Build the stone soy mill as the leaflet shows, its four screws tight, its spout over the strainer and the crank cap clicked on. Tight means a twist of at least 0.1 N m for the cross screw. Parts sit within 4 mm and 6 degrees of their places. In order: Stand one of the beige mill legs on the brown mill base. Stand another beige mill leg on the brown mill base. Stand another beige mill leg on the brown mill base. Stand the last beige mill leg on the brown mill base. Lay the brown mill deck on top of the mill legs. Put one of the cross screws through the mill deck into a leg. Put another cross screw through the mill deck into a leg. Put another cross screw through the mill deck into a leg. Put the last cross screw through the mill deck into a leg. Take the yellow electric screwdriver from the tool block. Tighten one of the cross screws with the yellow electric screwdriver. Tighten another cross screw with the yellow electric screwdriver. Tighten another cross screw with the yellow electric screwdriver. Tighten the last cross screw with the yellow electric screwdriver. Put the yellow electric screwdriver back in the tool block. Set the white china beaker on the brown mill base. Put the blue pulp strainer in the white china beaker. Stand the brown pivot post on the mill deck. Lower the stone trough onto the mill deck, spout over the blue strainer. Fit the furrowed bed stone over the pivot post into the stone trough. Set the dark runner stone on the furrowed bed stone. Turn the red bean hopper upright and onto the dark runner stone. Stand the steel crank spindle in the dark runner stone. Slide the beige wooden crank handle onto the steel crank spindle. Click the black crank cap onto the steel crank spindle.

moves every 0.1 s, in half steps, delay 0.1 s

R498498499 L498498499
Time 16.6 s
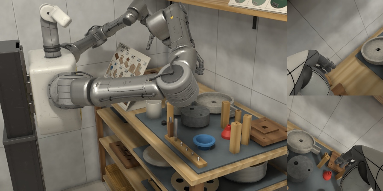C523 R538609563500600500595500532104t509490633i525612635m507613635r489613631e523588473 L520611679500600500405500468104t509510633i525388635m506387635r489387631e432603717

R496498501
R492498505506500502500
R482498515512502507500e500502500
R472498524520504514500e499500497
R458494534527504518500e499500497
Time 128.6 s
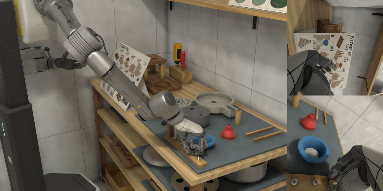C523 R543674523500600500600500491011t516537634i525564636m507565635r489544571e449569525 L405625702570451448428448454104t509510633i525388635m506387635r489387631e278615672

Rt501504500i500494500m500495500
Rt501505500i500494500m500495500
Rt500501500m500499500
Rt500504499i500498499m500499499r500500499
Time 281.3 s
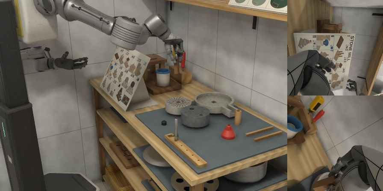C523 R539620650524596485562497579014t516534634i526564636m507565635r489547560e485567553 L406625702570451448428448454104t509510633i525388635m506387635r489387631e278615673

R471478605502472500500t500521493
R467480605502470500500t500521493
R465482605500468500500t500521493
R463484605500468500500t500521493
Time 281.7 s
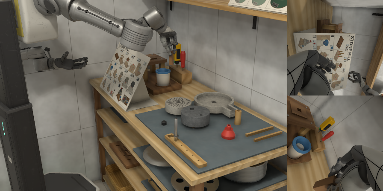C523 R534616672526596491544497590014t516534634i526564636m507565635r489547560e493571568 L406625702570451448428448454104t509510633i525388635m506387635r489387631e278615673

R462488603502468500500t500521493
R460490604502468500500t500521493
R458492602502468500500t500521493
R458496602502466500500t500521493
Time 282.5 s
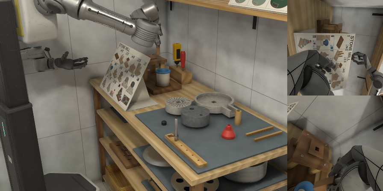C523 R517614719527596504494497600014t516534634i526564636m507565635r489547560e502575608 L406625702570451448428448454104t509510633i525388635m506387635r489387631e278615672

R460510602502466500500t500521493
R462516601502466500500t500521493
R466522597502468500500t500521493
R471528589502470502500t500521493
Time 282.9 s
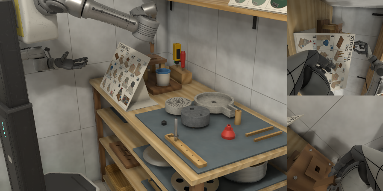C523 R511617739526596510472498596014t516534634i526564636m507565635r489547560e502575623 L405625703570451448428448454104t509510633i525388635m506387635r489387631e278615672

R478534568502478500500t500521493
R487536539502486500500t500521493
R493530515t500521493
R498514502t500521493
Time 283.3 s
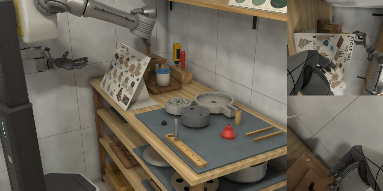C523 R506624754523596514456497590014t516534634i526564636m507565635r489547560e498575638 L405625703570450448428448454104t509510633i525388635m506387635r489387631e278615672

Rt500517494i498490496m499493497
Rt499514496i499492497m499494498
Rt499514496
Rt499514496
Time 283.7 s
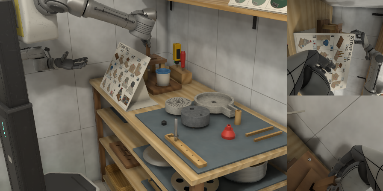C523 R506626755523596515456497590015t516533634i526564636m507565635r489547560e498576639 L405625703569450448428448454104t509510633i525388635m506387635r489387631e278615672

Rt499514496
R500500494t499515496
Rt499514496i497489497m500498500
Rt499514496
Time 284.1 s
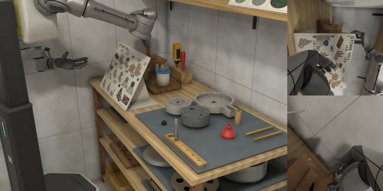C523 R506626755523596515456497590011t516535634i527565636m506561634r489547560e498576639 L405625703569450448428448454104t509510633i525388635m506387635r489387631e278615672

Rt499513496i497488496
Rt499513496i497487496
Rt498513496
R500498498500506502500t498513496
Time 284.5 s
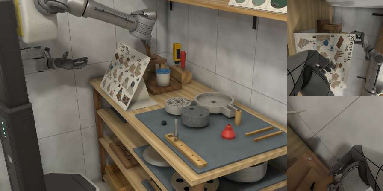C523 R506626754523596515456497590011t516536634i527565636m506561635r489547560e498576638 L405625703569450448428448454104t509510633i525388635m506387635r489387631e278615672

R500500500500512506500t498513496
R502500500499518508500t498513496
R502500502499520510500t498513496
R502500502501520508500t498513496i497487495e498504502
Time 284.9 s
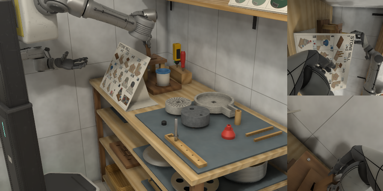C523 R506626754521597513463495593011t516536634i526565636m506561635r489547560e497577639 L405625703569451448428448454104t509510633i525388635m506387635r489387631e278615672

R502500500500518506500t498513496m500499499
R502502500500512504500t498513496
R500504500500508504500t498513496
Rt498513496m501500500
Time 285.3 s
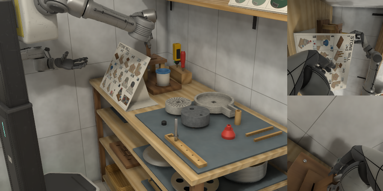C523 R507627755516598510476494597011t516535634i526565636m506561634r489547560e496579639 L405625703569451448428448454104t509510633i525388635m506387635r489387631e278615672

R498500498t498513496
Rt498513496
Rt498513496
Rt497513496
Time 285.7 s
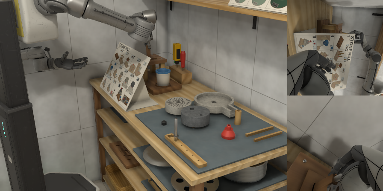C523 R507628755516598510477494597011t516535634i526565636m507561634r489547560e496579639 L405625703569450448428448454104t509510633i525388635m506387635r489387631e278615672

R498502498t497513496
R496506498t497513496
R496510498t497513496
R498510498t497513496
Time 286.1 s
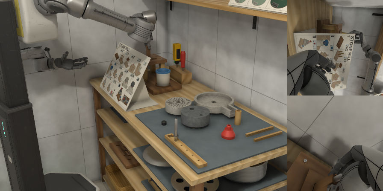C523 R507629755516598510477494597011t516535634i526565636m507561634r489547560e496580639 L405625703569450448428448454104t509510633i525388635m506387635r489387631e278615672

R498508498t497513496
R498508498t497513496
R500508498t497513496
R500508498t497513496
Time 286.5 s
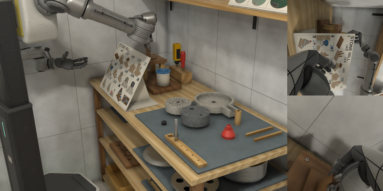C523 R507631755516598510477494597011t516535634i526565636m507561634r489547560e495581639 L405625703569450448428448454104t509510633i525388635m506387635r489387631e278615672

R498508498500500502500t497513496
R498508498t497513496
R500508498t497513496
R500508498500502500500t497513496m500501500
